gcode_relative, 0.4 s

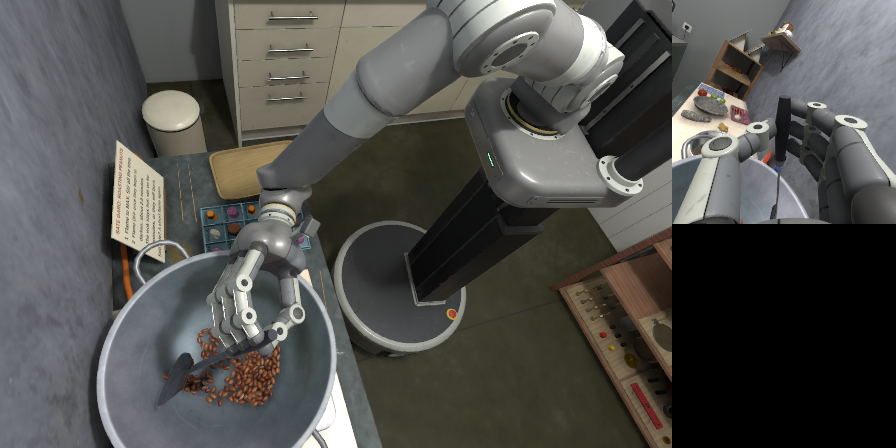R 621 394 437, 20 97 11, 82 -22 52, 10, tips 0 -19 176, 30 14 177, 0 14 177, -30 13 177. Base. Camera 615 505 950, -21 -47 -86, -98 11 18

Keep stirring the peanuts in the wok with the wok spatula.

G91 G1 X3.3 Y0.7 Z-3.3 A1.4 B-1.0 C0.1 S0.0
